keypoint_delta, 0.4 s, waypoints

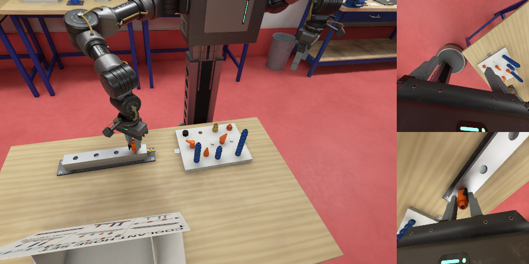R -195 649 538, 0 100 0, -90 0 43, 25. L 430 391 792, 0 100 0, -60 0 -80, 110. Base. Camera 729, 6 72 69, 100 -8 0

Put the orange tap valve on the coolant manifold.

R500501500530500486470500514 L500500500 B500500500
